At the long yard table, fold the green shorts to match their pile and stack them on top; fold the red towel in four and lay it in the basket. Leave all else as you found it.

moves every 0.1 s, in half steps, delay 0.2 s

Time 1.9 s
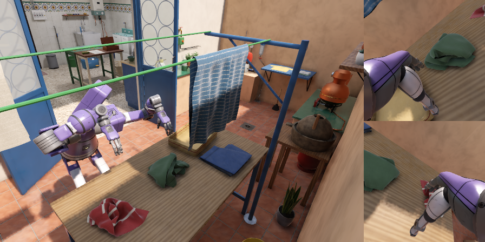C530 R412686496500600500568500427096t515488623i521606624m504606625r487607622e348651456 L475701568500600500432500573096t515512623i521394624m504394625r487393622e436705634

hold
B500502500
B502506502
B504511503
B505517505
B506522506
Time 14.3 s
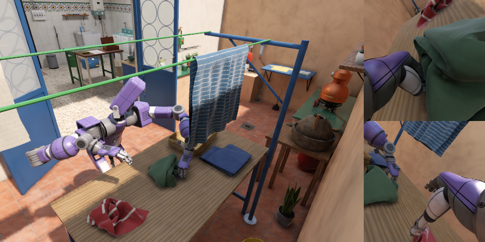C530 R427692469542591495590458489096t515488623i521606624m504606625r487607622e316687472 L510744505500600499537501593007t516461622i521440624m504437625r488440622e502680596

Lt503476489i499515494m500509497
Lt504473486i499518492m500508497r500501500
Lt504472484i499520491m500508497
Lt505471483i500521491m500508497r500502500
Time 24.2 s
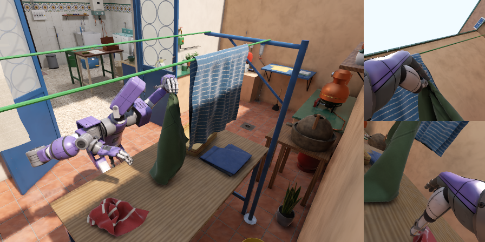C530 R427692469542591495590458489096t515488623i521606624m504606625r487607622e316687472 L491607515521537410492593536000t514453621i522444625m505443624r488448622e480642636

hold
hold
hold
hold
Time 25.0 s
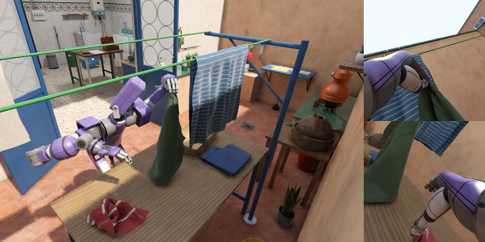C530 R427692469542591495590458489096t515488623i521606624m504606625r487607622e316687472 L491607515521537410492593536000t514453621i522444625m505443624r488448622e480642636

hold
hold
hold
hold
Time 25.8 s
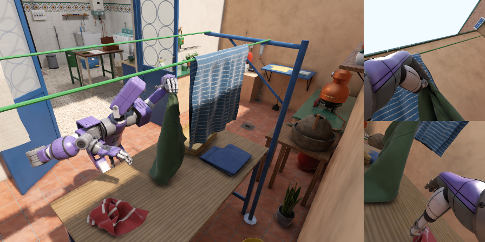C530 R427692469542591495590458489096t515488623i521606624m504606625r487607622e316687472 L491607515521537410492593536000t514453621i522444625m505443624r488448622e480642636

hold
L500506500
L502516499503502501500
L505530496505506502500
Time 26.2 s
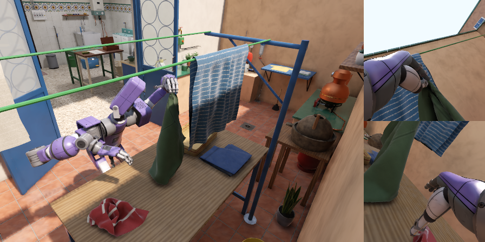C530 R427692469542591495590458489096t515488623i521606624m504606625r487607622e316687472 L491607515521537410492593536000t514453621i522444625m505443624r488448622e480642636

L507542492507508501500
L508556490507508501500
L508560490507510501500
L508564488510510502500
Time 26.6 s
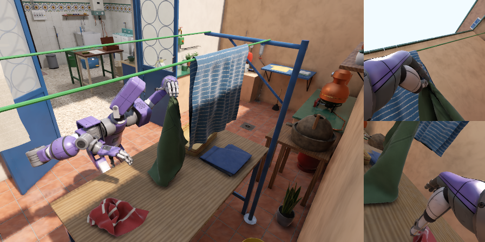C530 R427692469542591495590458489096t515488623i521606624m504606625r487607622e316687472 L492614514518541410492591540000t514453621i522444625m505443624r488448622e481643636

L507564486510510502500
L506566484509512500500
L506566484509512500500
L506566484511510500500
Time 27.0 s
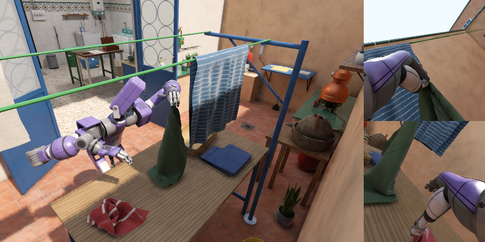C530 R427692469542591495590458489096t515488623i521606624m504606625r487607622e316687472 L493627511511546412494589546000t514453621i522444625m505443624r488448622e485647636

L503564483509510500500
L502566481510510502500
L502564481510510502500
L499564478509510500500
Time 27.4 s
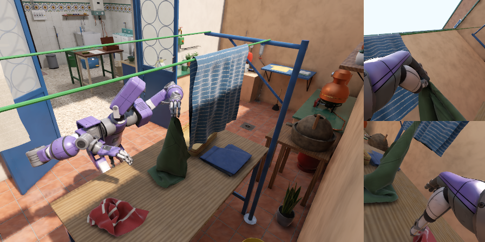C530 R427692469542591495590458489096t515488623i521606624m504606625r487607622e316687472 L494641508504552415498585552000t514453621i522444625m505443624r488448622e487650634

L498564477508510499500
L491558471506510499500
L486552465507508501500
L479546459506508499500
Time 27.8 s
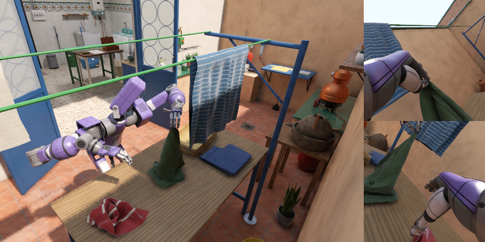C530 R427692469542591495590458489096t515488623i521606624m504606625r487607622e316687472 L494656504497558418502582558000t514453621i522444625m505443624r488448622e491652630

L473542455506508499500
L471542456504506500500
L470542459504506500500
L469544461504508498500
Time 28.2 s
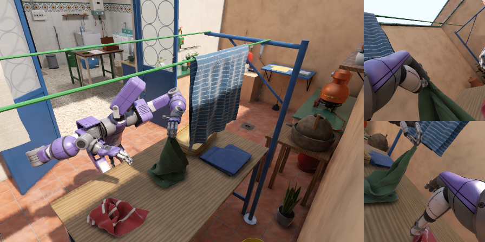C530 R427692469542591495590458489096t515488623i521606624m504606625r487607622e316687472 L490666495492562422506579561000t514453621i522444625m505443624r488448622e495657621

L469546466504508498500
L473552469502508499500
L475556474502510499500
L476558476503512501500
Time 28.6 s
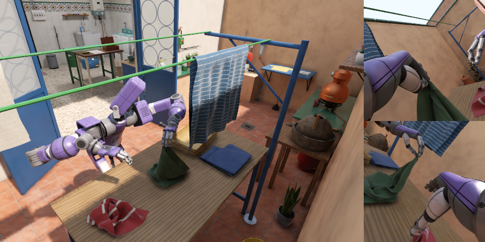C530 R427692469542591495590458489096t515488623i521606624m504606625r487607622e316687472 L483676487489564424510577563000t514453621i522444625m505443624r488448622e499664612

L476556476503512501500
L477560478502512499500
L480560480502510499500
L484562483502508499500
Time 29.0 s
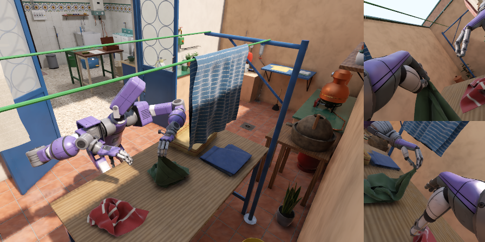C530 R427692469542591495590458489096t515488623i521606624m504606625r487607622e316687472 L477690481482566427515575564000t514453621i522444625m505443625r488448622e502674603

L484562485502506499500
L485566487504504498500
L489564490504500498500
L491566491504500498500
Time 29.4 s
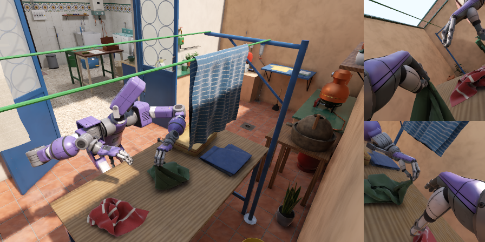C530 R427692469542591495590458489096t515488623i521606624m504606625r487607622e316687472 L473702477479567429519575564000t514453621i522444625m505443625r488448622e503681599

L492566493504500498500
L493560494504500498500
L496552495504500500500
L497536497
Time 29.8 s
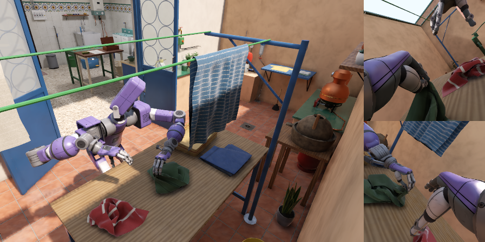C530 R427692469542591495590458489096t515488623i521606624m504606625r487607622e316687472 L471716475479569431520573566000t514452621i522444625m505443625r488448622e503692596

L497522499502500499500
L500510500
hold
hold
